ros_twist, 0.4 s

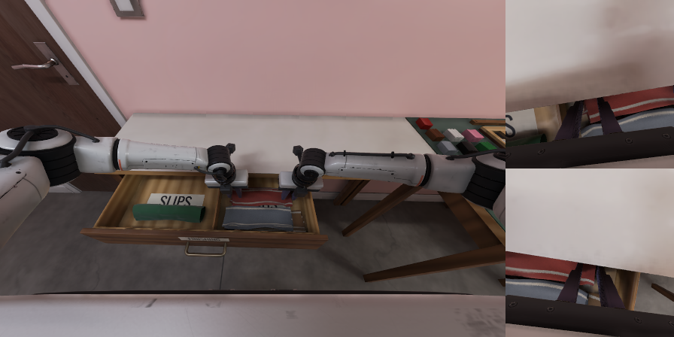R 462 -139 694, 17 5 -98, -2 -100 -6, 30. L 471 71 695, 17 -7 -98, -4 -100 6, 30. Base. Head 0 52. Camera 145 0 1276, 61 0 -79, 0 -100 0

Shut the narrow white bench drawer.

right_twist: {linear: {x: 0.000, y: -0.014, z: -0.001}, angular: {x: 0.00, y: 0.00, z: 0.00}}
right_gripper: {position: 0.030}
left_twist: {linear: {x: 0.000, y: 0.013, z: -0.001}, angular: {x: 0.00, y: 0.00, z: 0.00}}
left_gripper: {position: 0.030}
cmd_vel: {linear: {x: 0.000, y: 0.000}, angular: {z: 0.000}}
head: {pan: 0.00, tilt: 0.00}
